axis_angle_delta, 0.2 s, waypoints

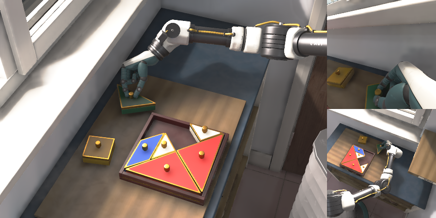R 536 -520 74, 29 68 -68, 92 -40 0, 4, tips 15 32 125, 16 57 126, 6 44 64, -10 41 57, -22 41 52. Base. Camera 678 507 1084, -16 -67 -72, -97 23 0

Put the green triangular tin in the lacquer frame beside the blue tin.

position: -1.0 1.4 4.7; rotation: 0.02 0.01 -1.00 13.6; gripper: 0.0; thumb: 0.2 1.5 -0.5; index: 0.2 -1.3 -0.5; middle: 0.0 0.1 -0.2; ring: -0.1 0.0 0.0; little: 0.0 0.1 -0.1
base: 0.0 0.0 0.0
